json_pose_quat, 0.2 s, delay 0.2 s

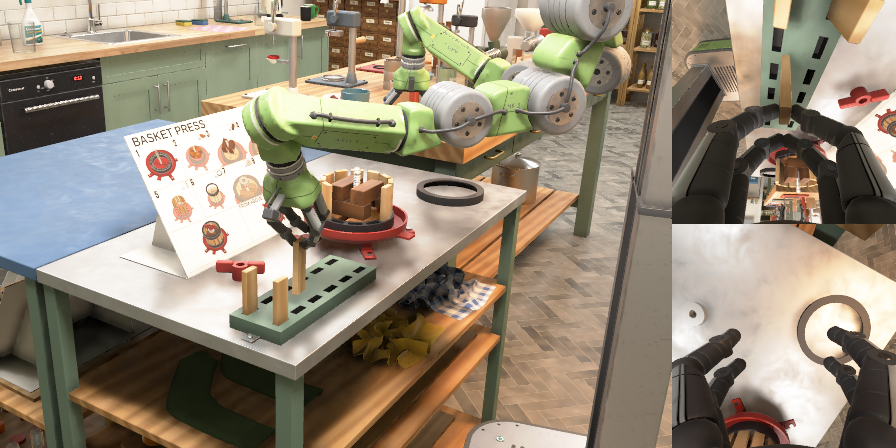R 479 -340 193, 4 -19 -98, -98 -21 -1, 89, tips 19 -52 147, 18 53 147, -18 53 147, -18 -52 147. L 496 413 152, -4 -44 -90, 99 -11 1, 6, tips 18 12 146, 18 -11 146, -18 -5 146, -18 5 146. Base. Camera 87 1549 630, 28 -89 -36, -95 -30 2
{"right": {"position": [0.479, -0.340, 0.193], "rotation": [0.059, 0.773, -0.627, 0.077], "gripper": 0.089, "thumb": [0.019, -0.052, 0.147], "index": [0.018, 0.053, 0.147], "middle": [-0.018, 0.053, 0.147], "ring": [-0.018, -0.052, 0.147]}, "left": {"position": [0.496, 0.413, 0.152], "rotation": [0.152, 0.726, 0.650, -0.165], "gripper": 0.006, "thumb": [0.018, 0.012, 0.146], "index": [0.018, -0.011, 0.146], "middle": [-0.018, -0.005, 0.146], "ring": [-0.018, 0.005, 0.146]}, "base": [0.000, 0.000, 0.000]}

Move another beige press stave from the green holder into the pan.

{"right": {"position": [0.479, -0.341, 0.193], "rotation": [0.058, 0.773, -0.627, 0.076], "thumb": [0.019, -0.053, 0.147], "ring": [-0.018, -0.053, 0.147]}, "left": {"position": [0.509, 0.345, 0.162], "rotation": [0.178, 0.621, 0.751, -0.140], "gripper": 0.000, "thumb": [0.018, -0.004, 0.139], "index": [0.018, 0.011, 0.135], "middle": [-0.018, 0.019, 0.132], "ring": [-0.018, -0.018, 0.132]}}
